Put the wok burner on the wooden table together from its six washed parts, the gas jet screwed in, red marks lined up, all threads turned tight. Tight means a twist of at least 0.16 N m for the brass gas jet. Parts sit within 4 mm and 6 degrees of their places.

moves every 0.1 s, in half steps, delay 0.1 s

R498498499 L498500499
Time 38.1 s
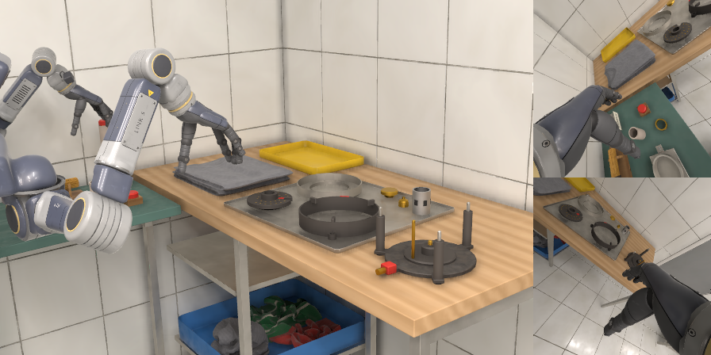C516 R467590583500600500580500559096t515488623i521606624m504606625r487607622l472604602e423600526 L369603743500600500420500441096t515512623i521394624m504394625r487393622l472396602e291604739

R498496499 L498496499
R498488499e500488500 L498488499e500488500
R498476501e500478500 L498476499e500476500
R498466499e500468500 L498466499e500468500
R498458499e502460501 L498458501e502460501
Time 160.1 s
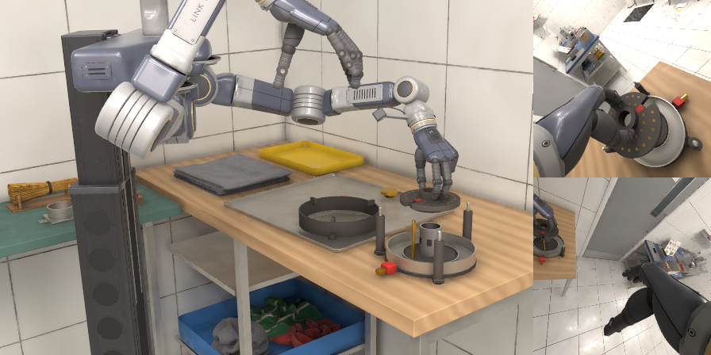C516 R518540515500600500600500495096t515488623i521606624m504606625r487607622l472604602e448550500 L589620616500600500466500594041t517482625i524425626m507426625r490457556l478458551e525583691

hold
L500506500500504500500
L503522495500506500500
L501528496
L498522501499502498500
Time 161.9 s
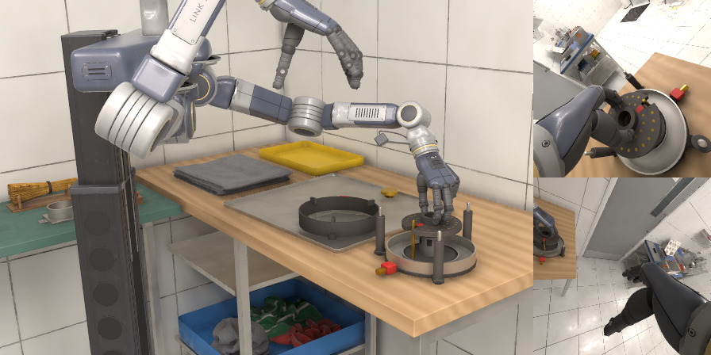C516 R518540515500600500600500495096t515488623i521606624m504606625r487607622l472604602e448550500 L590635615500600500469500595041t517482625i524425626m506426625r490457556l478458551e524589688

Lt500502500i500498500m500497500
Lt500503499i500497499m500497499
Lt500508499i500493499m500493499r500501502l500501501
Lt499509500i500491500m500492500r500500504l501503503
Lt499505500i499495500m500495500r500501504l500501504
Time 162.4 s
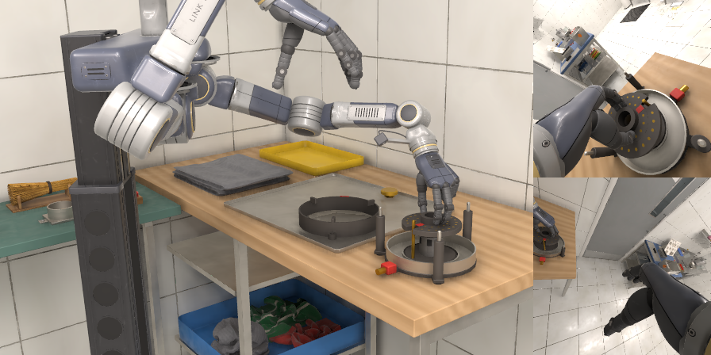C516 R518540515500600500600500495096t515488623i521606624m504606625r487607622l472604602e448550500 L590635615501600500469500595052t516487624i524420625m506421625r490457556l478458551e524589688

Lt499501500i499499500r500503504l501501503
Lr500503504l501500506
Lt499499500i500501500r500501504
Lr500500504
Lr500500502
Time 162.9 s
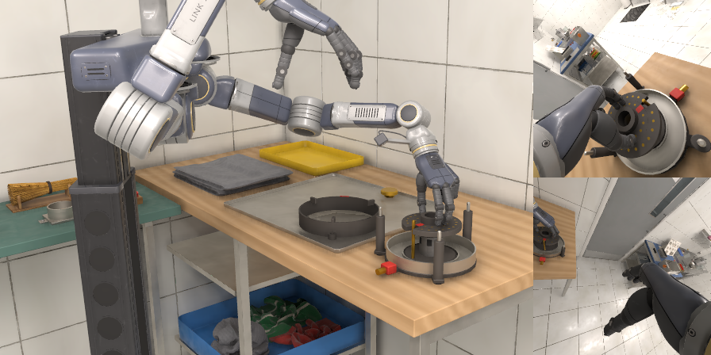C516 R518540515500600500600500495096t515488623i521606624m504606625r487607622l472604602e448550500 L590635615500600500469500595061t515492624i524415625m506416625r490460563l479461558e524589688

Lr500500502
Lr500500501
L498488501t500503500i500497500m500497500
L498468501e507480502
L496450516500498500500t500502500
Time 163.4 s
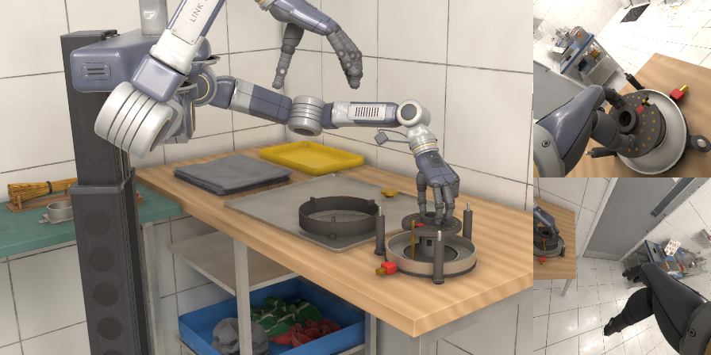C516 R518540515500600500600500495096t515488623i521606624m504606625r487607622l472604602e448550500 L590633615500600500469500595063t515492624i524414625m506414625r490460566l479460559e524589688

L496444543500494500500
L496456572500488500500
L496478597500484500500
L496496609498482501500e473512574
L496500611498482501500e467510574
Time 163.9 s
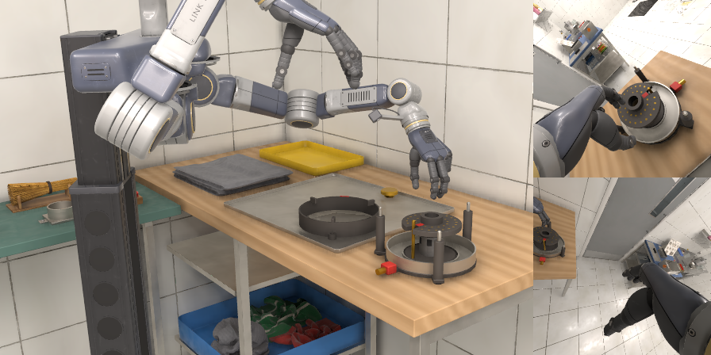C516 R518540516500600500600500495096t515488623i521606624m504606625r487607622l472604602e448550500 L590623632501600500459500591066t515494624i524413625m506413625r490460566l479460559e522587701

L496500611500482500500e465510566
L496500609501482502500e463510560
L496500609501482502500e463508554
L496498611500482500500e462508550
L496498611500482500500e461504546
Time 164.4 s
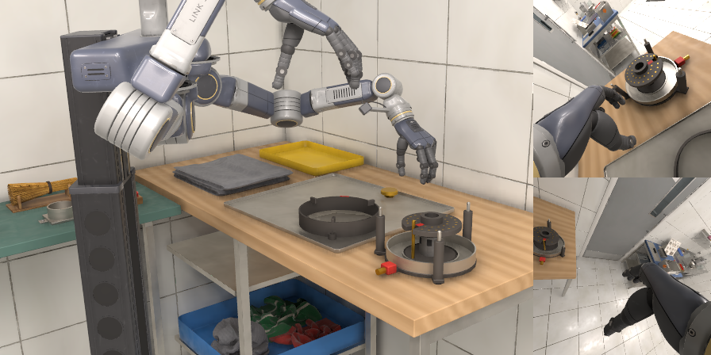C516 R518540515500600500600500495096t515488623i521606624m504606625r487607622l472604602e448550500 L589623662500600499444501583066t515494624i524413625m506413625r490460566l479460559e511590720

L494500612502482499500
L494500612502482499500
L496500609500482500500
L498498609500482500500e471496529
L496498609501482502500e473490529
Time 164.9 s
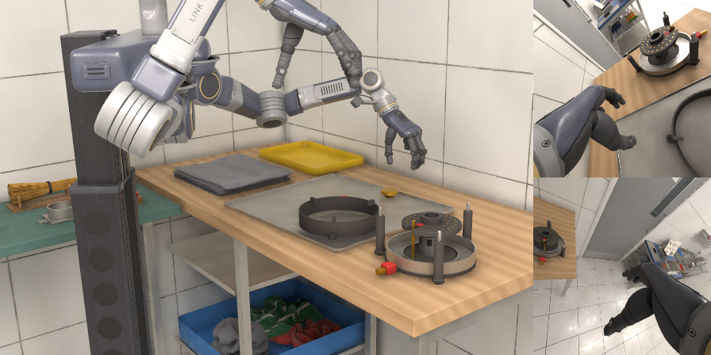C516 R518540516500600500600500495096t515488623i521606624m504606625r487607622l472604602e448550500 L588624692501600500430501572066t515494624i524413625m506413625r490460566l479460559e500592731

L496498609500482500500e476492524
L496500611500482500500e478492519
L496506609500482500500e484492515
L496520603500484500500e486498510
L497538584502486499500e491506505
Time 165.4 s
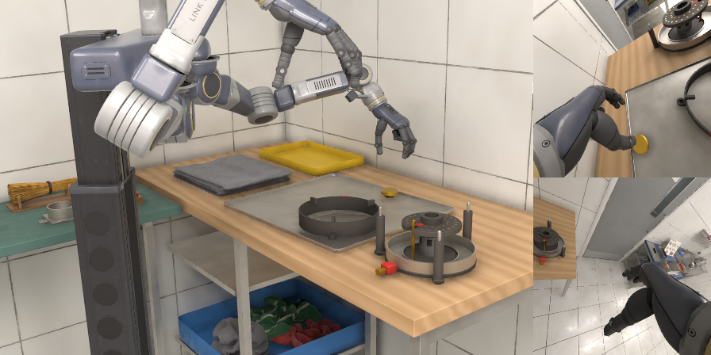C516 R518540516500600500600500495096t515488623i521606624m504606625r487607622l472604602e448550500 L587625722500600499419501559066t515494624i524413625m506413625r490460566l479460559e493590737

L499556554502490499500e495516497
L498558528
L498546509
L498526501
L498512499
